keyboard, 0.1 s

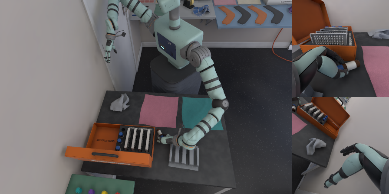R -288 736 893, 0 100 0, -42 0 -91, 81, tips 13 -10 103, 18 89 104, 3 90 105. L 18 991 420, -30 73 62, 93 7 36, 16, tips 13 -24 104, 18 -52 105, 4 -53 105. Base. Camera 1010, -6 80 59, 100 8 0

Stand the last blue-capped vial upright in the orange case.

L> d2 r1 x15
